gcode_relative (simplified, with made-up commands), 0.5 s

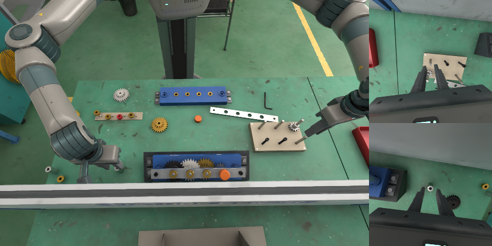R 741 -362 86, 0 0 -100, -16 -99 0, 37. L 763 368 143, -1 1 -100, 8 -100 -1, 24. Base. Camera 933 -126 736, -44 7 -90, 18 98 -1

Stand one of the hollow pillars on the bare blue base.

T1 G91 G1 X-0.3 Y0.2 Z0.3
T2 G91 G1 X0.3 Y-0.1 Z-2.2 A-0.1 B0.2 C0.5 S24.5
